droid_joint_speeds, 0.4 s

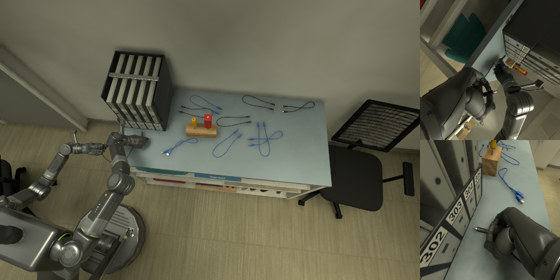R joints 103 13 -120 64 68 -73 153, 697 -150 11, 43 19 -88, 15 -98 -14, 0, tips 18 37 106, 19 51 108, 6 46 63, -10 42 56, -22 42 51. L joints 30 13 -17 94 87 -56 102, 550 1 101, 13 -86 49, -42 40 82, 0, tips 15 -35 106, 19 -55 107, 7 -45 63, -10 -43 56, -22 -42 51. Torso joints 195. Base. Camera 336 -721 1354, 34 11 -93, 32 -95 1

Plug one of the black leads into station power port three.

[-0.11, -0.02, 0.13, -0.14, -0.10, -0.03, -0.09, 1.00, 0.000, 0.000, 0.000, 0.000, 0.000, 0.000, 0.000, 0.000, 0.000, 0.000, 0.000, 0.000, 0.000, 0.000, 0.000, 0.00, 0.00, 0.00, 0.00, 0.00, 0.00, 0.00, 1.00, 0.000, 0.000, 0.000, 0.000, 0.000, 0.000, 0.000, 0.000, 0.000, 0.000, 0.000, 0.000, 0.000, 0.000, 0.000, 0.000, 0.000, 0.000, 0.000]
